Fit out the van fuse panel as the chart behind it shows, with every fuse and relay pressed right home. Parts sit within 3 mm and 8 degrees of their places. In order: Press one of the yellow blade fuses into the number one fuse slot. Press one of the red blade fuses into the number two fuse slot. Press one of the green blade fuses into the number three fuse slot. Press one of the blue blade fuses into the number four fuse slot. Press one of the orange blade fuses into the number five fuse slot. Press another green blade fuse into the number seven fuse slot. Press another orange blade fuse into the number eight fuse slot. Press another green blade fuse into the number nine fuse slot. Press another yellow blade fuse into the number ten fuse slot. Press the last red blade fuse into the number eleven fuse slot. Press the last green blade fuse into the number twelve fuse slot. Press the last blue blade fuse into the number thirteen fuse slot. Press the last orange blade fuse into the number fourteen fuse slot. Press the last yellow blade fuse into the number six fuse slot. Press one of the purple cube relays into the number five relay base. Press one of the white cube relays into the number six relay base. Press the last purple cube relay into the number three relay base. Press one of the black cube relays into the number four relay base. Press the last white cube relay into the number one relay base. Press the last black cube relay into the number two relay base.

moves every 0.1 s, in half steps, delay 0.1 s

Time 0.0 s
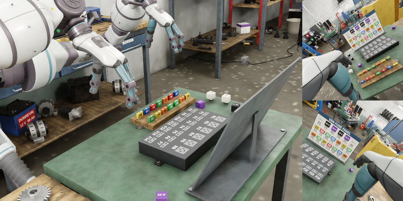C525 R470592463500600500581500441119t521486652i530630654m506630655e374555392 L509595589500600501420499560119t521514652i530370654m506370654e440617676

hold
R500496500e507512498 L500494500
R499482502e520530498 L500482500e509498492
R497466501e528534498 L500468500e514490488
R500454500e527524502 L500454500e514476488
R500446500498500499500e525514508 L498446499500500500500e514464490
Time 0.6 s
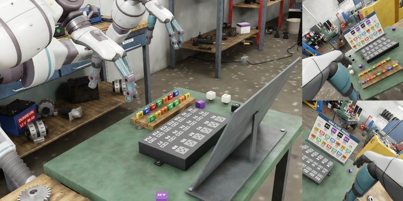C525 R470585463500600500581500441119t521486652i530630654m506630655e378560392 L509589590500600501420500560119t521514652i530370654m506370654e443614673

R499442502e524508510 L498442499e516460490
R499450502e520500510 L500450500e511462493
R500456500e514494509 L501456498e506464494
R501458498e514494509 L501456498e506462495
R501456498e515496511 L501454498e506462494
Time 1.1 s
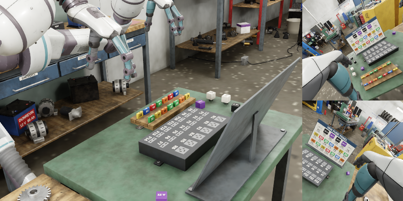C525 R470571463500600500580500441119t521486652i530630654m506630655e383560394 L508575590500600501420500560119t521514652i530370654m506370654e446603671

R500458500e517500514 L500456500e506466494
R502466501e517506514 L502464501e504472493
R503482499501500503500e513510511 L503478499e505484491
Re506508506 Le507498492
L501502498
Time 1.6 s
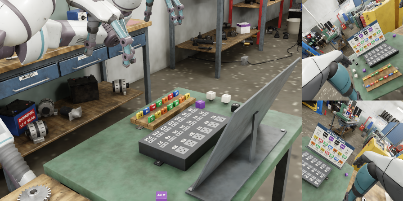C525 R470564463499600501581501441119t521486652i530630654m506630655e387561397 L509568589500600501420500560119t521514652i530370654m506370654e447598669

R502500501
hold
hold
L500500500
Li498500500m500512500
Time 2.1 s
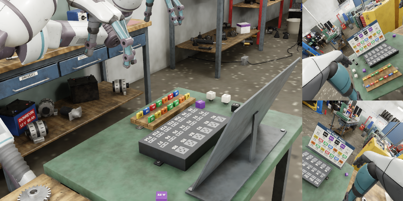C525 R470564463499600500581501441119t521486652i530630654m506630655e387561397 L509568589500600501420500560119t521514652i530370654m506370654e448598669

Li495500500m500542491
Li493500499m501567464
Li494500499m503559446
Lm501532454
Lm500507476
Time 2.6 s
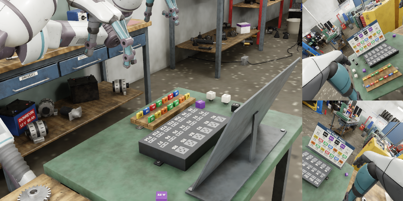C525 R470564463499600500581501441119t521486652i530630654m506630655e387561397 L509568589500600501420500560085t521514652i522371653m508445601e448598669

Lm501502489
hold
hold
hold
L505516497t500499500i500508502
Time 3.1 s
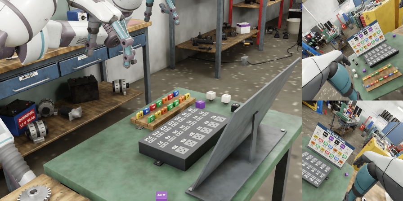C525 R470564463499600500581501441119t521486652i530630654m506630655e387561397 L509568589500600501420500560085t521514652i522371653m509446593e448598669

L512534495500502500500t500495501i500512502
L515548492t500492501i500514501
R500500500 L518550491t500490501i500512500
L518550491t500490500i500510500
L516550490t500490500i500510500
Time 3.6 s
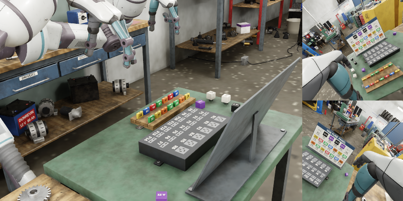C525 R470564463499600500581501441119t521486652i530630654m506630655e387561397 L513579587500600501420499560064t522502653i522389654m509446593e445605669

L516550490t500490500i500511500
L515552492500502500500t500489500i500511500
L517550493t500489500i500511500
L518550491t500488500i500511500
L516550490t500489500i501511500
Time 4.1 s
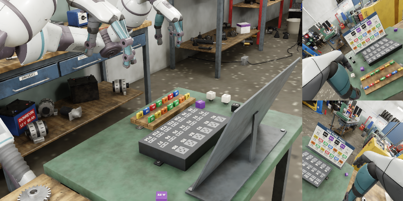C525 R470564463499600500581501441119t521486652i530630654m506630655e387561397 L517593585500600501421499561039t522486653i522407654m509446593e442612668

L516552490498500499500t500489500i501511500
L518552491498502499500t500490500i501511500
L517550493t500490500i501509500
L517550493t500490500i500504500
L516552490t500490500i500502500
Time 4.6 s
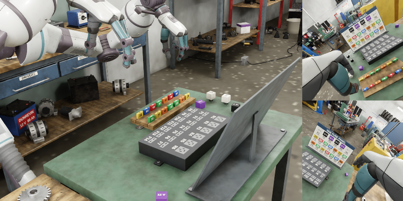C525 R470564463499600500581501441119t521486652i530630654m506630655e387561397 L521606583499600500421499562016t522470653i523421655m509446593e439618668

L516550490t500498499i500504499
L516550490t501484496i503519495m500500497
L518550491498502499500t500499500i500500501m500499500
L518550491t499499501i499495502
L517550493t500499500i500497500m500500501
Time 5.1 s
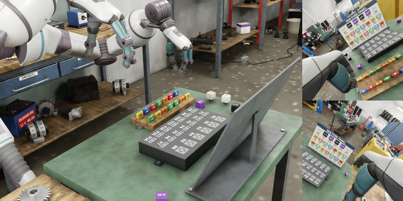C525 R470564463499600500581501441119t521486652i530630654m506630655e387561397 L526620580499600500422500563006t522462652i524426655m509445593e436623667

L515550492t500500501i500496501
L515548492
L513544492i499496501e494506500
L513534493
L508526494501502498500
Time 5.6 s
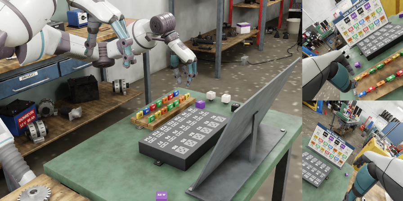C525 R470564463499600500581501441119t521486652i530630654m506630655e387561397 L530632579499600500422500563007t521462653i524423655m509446593e435625666

L506520495
L505514497
hold
hold
hold
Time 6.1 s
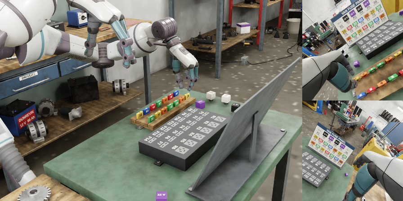C525 R470564463499600500581501441119t521486652i530630654m506630655e387561397 L531635578500600500423500563007t521462653i524423655m509446593e435626666

L507514498
L513530498502500501500
L513536498
L506530500
L500524500
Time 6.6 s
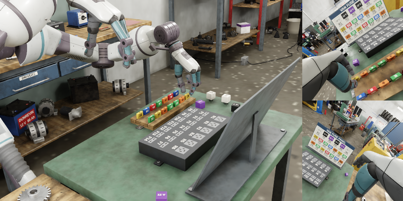C525 R470564463499600500581501441119t521486652i530630654m506630655e387561397 L533642578500600501423499563007t521462653i524423655m509446593e434627666

L498516499
L500508500
L500504500
hold
hold
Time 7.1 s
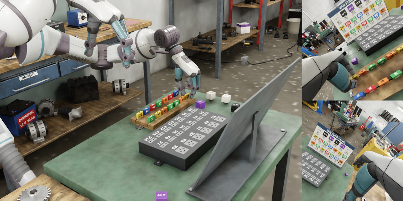C525 R470564463499600500581501441119t521486652i530630654m506630655e387561397 L533644578500600501423499563007t521462653i524423655m509446593e433628665

L497498501500498500500t500497500i500501500
L497496501t500494500i501504500
Lt500494500
Lt500495500i501504500
Lt500495500i500504500
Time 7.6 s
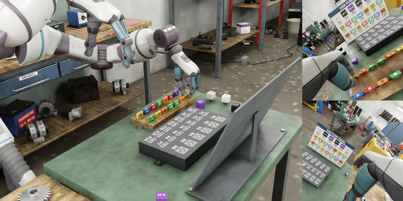C525 R470564463499600500581501441119t521486652i530630654m506630655e387561397 L532643578500600501422499563000t522455653i525427655m509446592e433628666

Lt500495500i500504500
Lt500499500i500501500
L500496500t501494498i501506498m500500499
L500482500t501488495i502512495m500501496
L501462496t501484494i502515494
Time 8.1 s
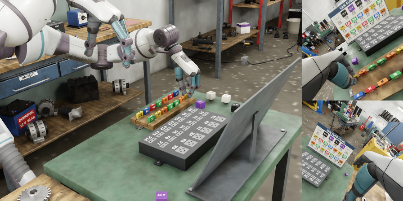C525 R470564463499600500581501441119t521486652i530630654m506630655e387561397 L532642578500600501422499563000t522453653i524429655m509446591e434627666

L503446484500498500500m500500496
L507440464500496500500t502484495i503515495m500500496
L515452433500496500500m500500496
L519470412500496500500m500500496
L519484420500496500500
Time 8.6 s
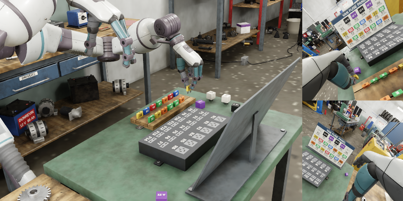C525 R470564463499600500581501441119t521486652i530630654m506630655e387561397 L536629563500600502420499560000t521452653i525429655m509446584e447613664

L513492437t503485495m500500496e545430491
L510494447498498499500e536440492
L509492451e536468478
L512494447498498499500m500499498e534526458
L514494442498496499500e535566436
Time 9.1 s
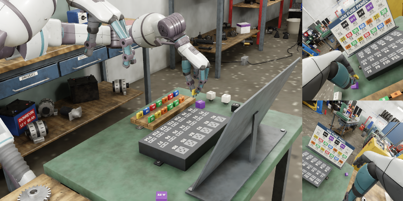C525 R470564463499600500581501441119t521486652i530630654m506630655e387561397 L539627550500600501418499558000t521452653i525429655m509446580e458603659

L515494440e536584419
L514492435501498498500e538576411
L515492425501496498500e541558410
L516492421
L513504437500496500500
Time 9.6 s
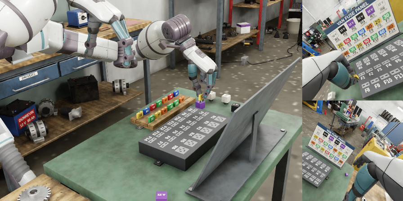C525 R470564463499600500581501441119t521486652i530630654m506630655e387561397 L543625533500600501417499555000t521452653i525429655m509445579e468620636

L508518461
L503526484
L501524498
L499518502
L500512500
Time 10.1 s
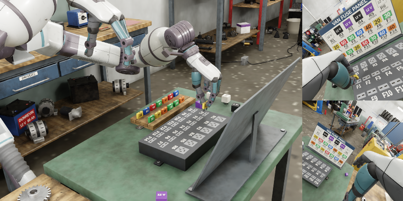C525 R470564463499600500581501441119t521486652i530630654m506630655e387561397 L544631528500600501416499554000t521452653i525429655m509445579e469623632

Lt504485495m500499499
hold
hold
L498506508495490494500
L496510511492482491500
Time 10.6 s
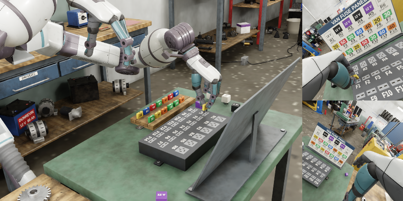C525 R470564463499600500581501441119t521486652i530630654m506630655e387561397 L544632528501600500415501552000t521452653i525429655m509444579e468624633

L497510510494484492500
L501506504
L504508501
L504508499
L503508499
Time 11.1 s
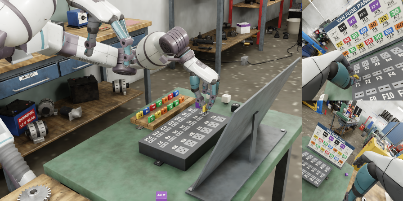C525 R470564463499600500581501441119t521486652i530630654m506630655e387561397 L544634530505600498411506546000t521452653i525429655m509444579e466626635

L502508501
L500510500
L500512500
hold
hold
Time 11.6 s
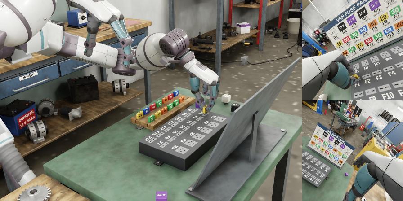C525 R470564463499600500581501441119t521486652i530630654m506630655e387561397 L544635530505600498411506546000t521452653i526429655m509444579e465626635

L500508500
Lt505485495
L500510500t505481493i502519493m500500501
L500516500t507467485i505533484
L500524500t509457477i508542476
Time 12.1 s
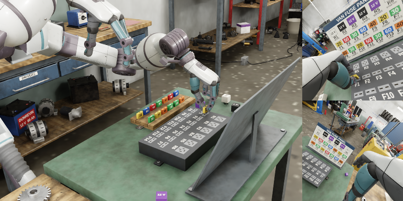C525 R470564463499600500581501441119t521486652i530630654m506630655e387561397 L544636530505600497411506546000t521452653i525429654m509444579e465626635

L500528500t509457476i509542475
L500532500i509543475
L502538501t507457476i509543475m500500499
L502542501
L502538501
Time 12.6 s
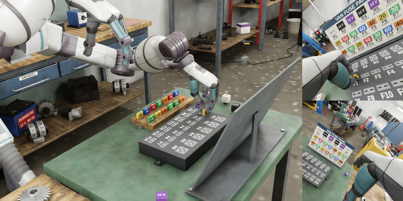C525 R469564463500600500581501441119t521486652i530630654m506630655e387561397 L544638529506600497411507546000t520450652i524429654m509444579e464627636

R506504500500500500500 L504536501
R508504500 L504524501
L504512501
L504506501
L504500501
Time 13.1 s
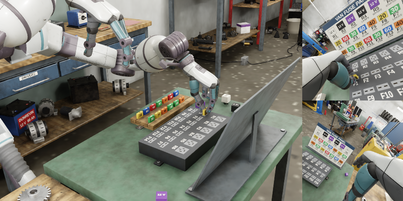C525 R470564463500600500581501441119t521486652i530630654m506630655e387561397 L544637529506600497411506546000t520451652i525429654m509444579e464627636

hold
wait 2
Lt503477490i504523490
L501502503t500501500i500501500
Li500499500
L501500503
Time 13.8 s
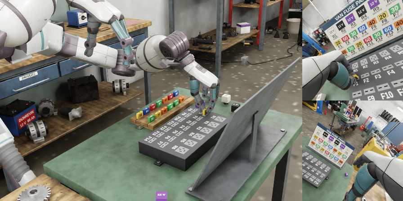C525 R470564463500600500581501441119t521486652i530630654m506630655e387561397 L544637529505600498411506546000t520453653i524428655m509444579e465627635

L501484503t500499500i500499500
L501466504t500500499
L490458520500504500500t500504499i499496499m500500501
L475466540501506503500t500508500i499494500m500500502
L466480561501506503500t501508501i500495500m500502509
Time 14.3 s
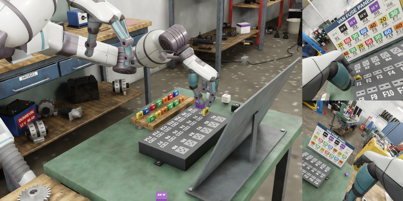C525 R470564463500600500581501441119t521486652i530630654m506630655e387561397 L542630534505600498412505548002t520457652i524424654m509444579e465623640

L461494572501506503500i500499500m500501506
L458502573501508503500m500501508e449480574
L458502573501508503500m500500506e444524545
L460504573501508503500m500500506e437564520
L458506581503508503500e433562521
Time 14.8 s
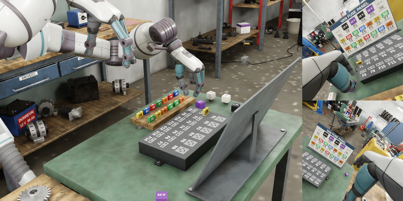C525 R470564463500600500581501441119t521486652i530630654m506630655e387561397 L531629552504600498416504554007t521461653i524422654m509446591e450624654

L452506587503508503500e430542528
L448504591505508504500e427536534
L448506591505508504500m500500501e426538527
L456520579503508503500
L466538561503508505500
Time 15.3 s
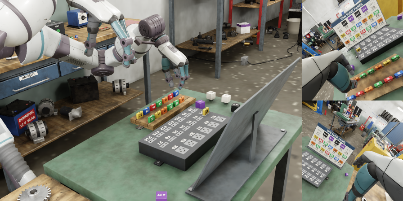C525 R470564463500600500581501441119t521486652i530630654m506630655e387561397 L518631574502600500420502561007t521461653i524423654m509446593e430636661

L480546536
L493544515503502503500
L499538502
L500530500
L500520500
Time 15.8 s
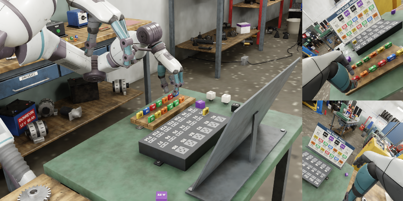C525 R470564463500600500581501441119t521486652i530630654m506630655e387561397 L515641579500600501422499563007t521461653i524423654m509446593e422642662

L500514500
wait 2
L500500500
hold
Li499499500
Lt500496501i500503501
L499500497
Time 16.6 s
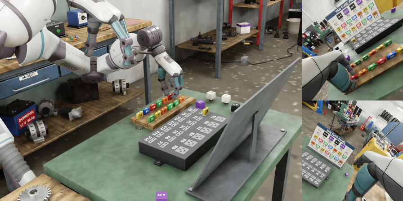C525 R470564463500600500581501441119t521486652i530630654m506630655e387561397 L515643579500600501422499562007t521461653i523422654m509446593e421642662

Lt500495500i500504500
Lt500494500i501506500
Lt500494500i501506500
Lt500495500i501506500
Lt500497499i500504499
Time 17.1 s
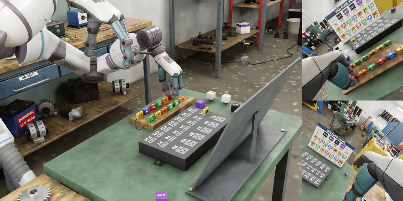C525 R470564463500600500581501441119t521486652i530630654m506630655e387561397 L515643579500600501422499562000t521455654i524428656m509446593e421642662

Lt501491496i501509496m500500497
Lt502485494i503515494m500501496
L500498500t502483494i503516494
L500482500m500500496
L500460500m500500496
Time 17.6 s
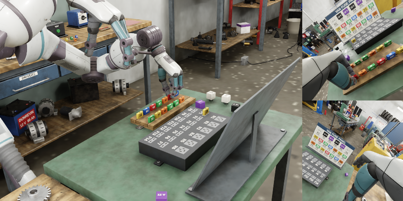C525 R470564463500600500581501441119t521486652i530630654m506630655e387561397 L515642579500600501422499562000t521453653i525430655m509446589e422642662

L502438494m500500496
L507426485500498500500m500500496
L518436455500496500500
L530456425500494500500t503485495m500500496
L536478404500494500500e586438481
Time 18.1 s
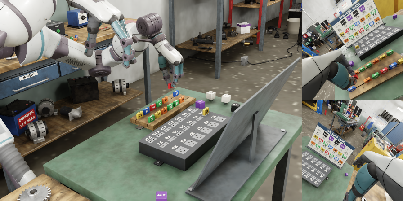C525 R470564463500600500581500441119t521486652i530630654m506630655e387561397 L518627572500600501421499561000t521453653i525430655m509446583e437630662

L539492397498494499500m500499497
L534498406
L529498421497498497500e558442481
L527500429497496497500m500499499
L526500431e549498450
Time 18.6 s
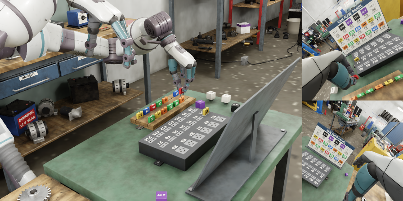C525 R470564463499600500581501441119t521486652i530630654m506630655e387561397 L527625550501600502418499557000t521453653i525430655m509445580e456614656

L527502427498498499500e547550418
L528502423498496499500e543564402
L529502415
L529500413499496497500
L525510428
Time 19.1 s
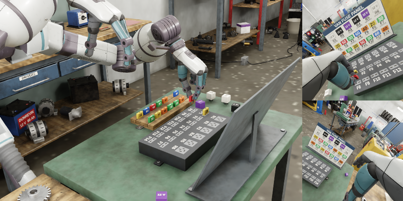C525 R470564463499600500581501441119t521486652i530630654m506630655e387561397 L535626530500600501416500554000t521453653i525430655m509444579e468625632

L517520453499498497500
L509526478
L502526494
L500522500t504485495
L500516500
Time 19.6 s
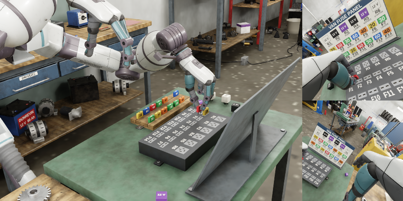C525 R470564463500600500581501441119t521486652i530630654m506630655e387561397 L538631521501600501415501553000t521453653i525430655m509444579e469629626

hold
hold
L499500502
hold
hold
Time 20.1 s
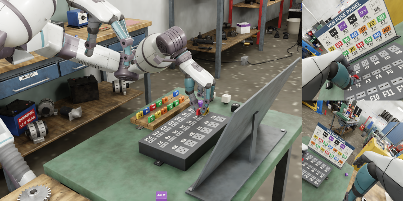C525 R470564463500600500581501441119t521486652i530630654m506630655e387561397 L538633521502600501415501553000t521453653i525430655m509444579e468629627

L500502500499498497500
L498504499495496496500
L498506499495496496500
L502508501
L504510501
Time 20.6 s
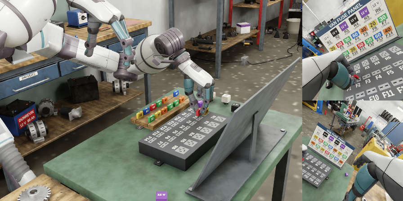C525 R470564463500600500581501441119t521486652i530630654m506630655e387561397 L538633521504600498414504551000t521453653i525430655m509444579e467630628

L504510501
L500510500
L498510499
hold
L500508500
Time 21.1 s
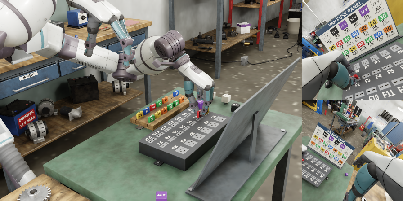C525 R470564463500600500581500441119t521486652i530630654m506630655e387561397 L538635521504600498414505551000t521453653i525430655m509444579e466631629

hold
Lt505485495
L500508500t505481493i503519492
L500514500t507468486i506532485m500500501
L500522500t509457477i509543475
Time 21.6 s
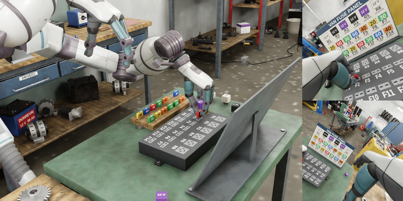C525 R470564463500600500581500441119t521486652i530630654m506630655e387561397 L538635521504600498414505551000t522453653i525430655m509444579e466631629

L500528500t509457477
L500530500t509457477m500500499
L500536500i510543475
L500540500t507457477
L502536501
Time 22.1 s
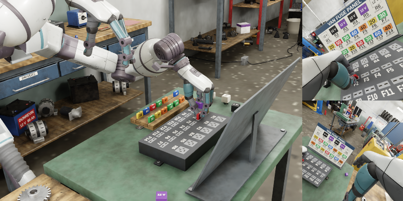C525 R469564463500600500581500441119t521486652i530630654m506630655e387561397 L538638521505600497414506551000t521451652i524430655m509444579e465632629

hold
L504524501
L504512501
L502504501
L502498501
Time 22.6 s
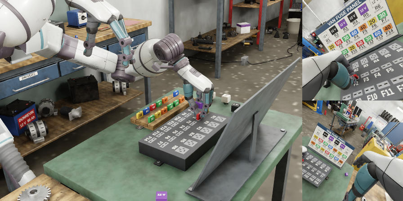C525 R470564463500600500581500441119t521486652i530630654m506630655e387561397 L538637521505600498414505551000t521451652i524430655m509444579e465632629

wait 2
Lt505464483i507536481
Lt502486495i503515495
Lt500501500i500499500
L502496501
L502480501
